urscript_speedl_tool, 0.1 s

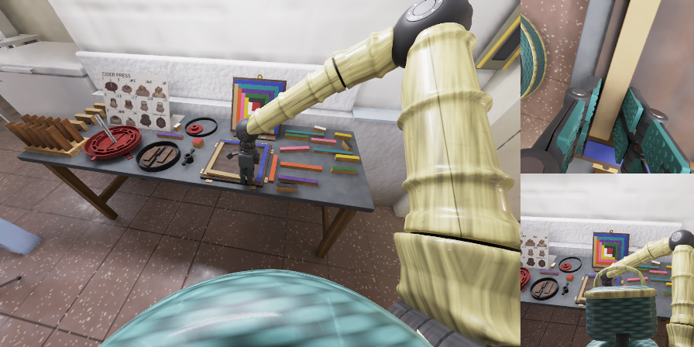R -57 603 542, -5 100 -5, 18 6 98, 25. Base. Camera 1347, 0 73 68, 100 0 0

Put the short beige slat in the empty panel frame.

speedl(in_tool([0.002, 0.000, -0.005, -0.16, 0.05, 0.03]), a=5)
rq_move(198)
set_base([0.000, 0.000, 0.00])
